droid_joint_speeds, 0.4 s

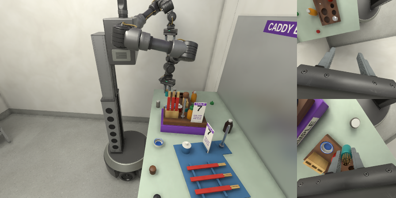R joints 80 5 -115 109 -69 -17 139, 373 -58 952, -1 0 -100, -81 58 0, 27. L joints 128 38 -105 130 -77 28 -120, 409 240 1282, 1 0 -100, -86 51 -1, 60. Torso joints 917. Base. Camera 212 -1096 1507, 1 86 -51, 100 -1 0

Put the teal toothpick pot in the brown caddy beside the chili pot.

[-0.11, -0.36, 0.02, -1.08, 0.14, 0.33, -0.65, 0.80, 0.00, -0.01, 0.00, 0.01, 0.00, 0.00, 0.01, 0.46, 0.000, 0.000, 0.000, 0.000]
